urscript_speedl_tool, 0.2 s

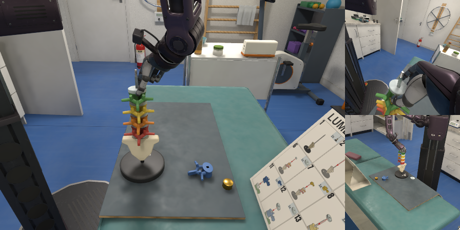R -82 235 513, -47 88 -7, -15 0 99, 28, tips 13 12 105, 13 67 106, 5 37 62, -9 34 54, -18 33 49. Base. Camera 525, 1 53 85, 100 -2 0

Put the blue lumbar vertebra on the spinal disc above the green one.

speedl(in_tool([0.007, 0.000, -0.006, 0.00, 0.00, 0.00]), a=5)
rq_move(166)
set_thumb([0.000, 0.000, 0.000])
set_index([0.000, 0.000, 0.000])
set_middle([0.000, 0.000, 0.000])
set_ring([0.000, 0.000, 0.000])
set_little([0.000, 0.000, 0.000])
set_base([0.000, 0.000, 0.00])
